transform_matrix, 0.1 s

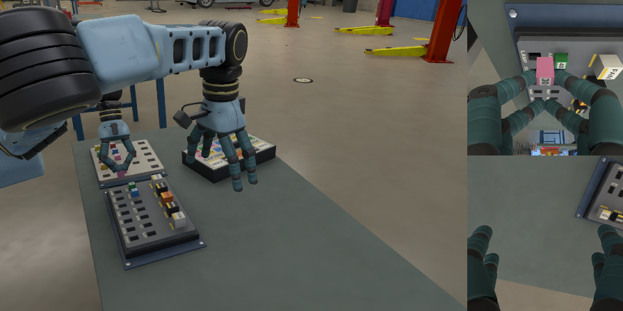R 333 -397 273, 0 0 -100, 0 100 0, 112, tips 19 -66 131, 19 66 131, -19 66 131, -19 -66 131. L 338 37 89, -14 -42 -89, 95 -31 0, 14, tips 19 15 130, 19 -15 130, -19 -7 128, -19 6 128. Base. Camera -57 -840 599, 61 64 -46, 73 -68 2
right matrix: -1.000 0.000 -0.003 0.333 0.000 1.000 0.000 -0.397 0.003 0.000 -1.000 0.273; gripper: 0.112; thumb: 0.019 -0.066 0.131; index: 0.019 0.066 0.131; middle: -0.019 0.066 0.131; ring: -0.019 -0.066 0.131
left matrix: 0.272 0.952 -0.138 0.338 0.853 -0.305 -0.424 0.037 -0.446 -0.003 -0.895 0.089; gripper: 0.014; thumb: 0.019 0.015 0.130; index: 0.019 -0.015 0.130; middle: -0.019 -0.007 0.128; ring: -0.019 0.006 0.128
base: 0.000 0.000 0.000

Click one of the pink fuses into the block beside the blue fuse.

right matrix: -1.000 0.000 -0.001 0.332 0.000 1.000 0.001 -0.397 0.001 0.001 -1.000 0.273
left matrix: 0.271 0.953 -0.135 0.332 0.848 -0.303 -0.434 -0.029 -0.455 0.003 -0.891 0.087; gripper: 0.000; thumb: 0.019 0.009 0.128; index: 0.019 -0.005 0.126; middle: -0.019 -0.003 0.126; ring: -0.019 0.003 0.126
